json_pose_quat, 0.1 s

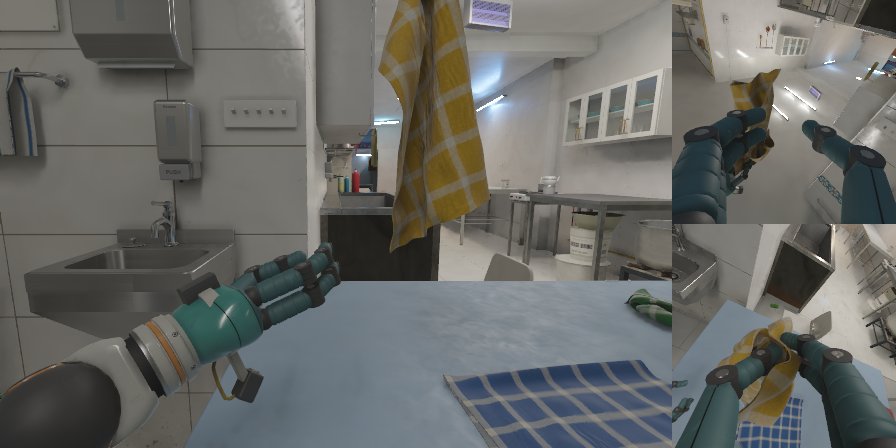R 619 -126 1382, 82 -4 -57, 26 -87 42, 0, tips 0 -9 146, 12 4 148, -12 6 147. L 561 29 1009, 68 -68 30, 73 66 -15, 36, tips 0 27 146, 12 -26 147, -12 -26 146. Base. Head 0 9. Camera 201 0 1106, 99 0 -15, 0 -100 0
{"right": {"position": [0.619, -0.126, 1.382], "rotation": [0.134, 0.860, 0.218, 0.442], "gripper": 0.000, "thumb": [0.000, -0.009, 0.146], "index": [0.012, 0.004, 0.148], "middle": [-0.012, 0.006, 0.147]}, "left": {"position": [0.561, 0.029, 1.009], "rotation": [0.717, 0.182, 0.564, -0.366], "gripper": 0.036, "thumb": [0.000, 0.027, 0.146], "index": [0.012, -0.026, 0.147], "middle": [-0.012, -0.026, 0.146]}, "base": [0.000, 0.000, 0.000], "head": [-0.002, 0.149]}

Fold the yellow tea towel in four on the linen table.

{"right": {"position": [0.619, -0.127, 1.382], "thumb": [0.000, 0.018, 0.130], "index": [0.012, -0.018, 0.135], "middle": [-0.012, -0.015, 0.136]}, "left": {"position": [0.542, 0.014, 0.993], "rotation": [0.719, 0.245, 0.537, -0.366], "index": [0.012, -0.027, 0.147]}}
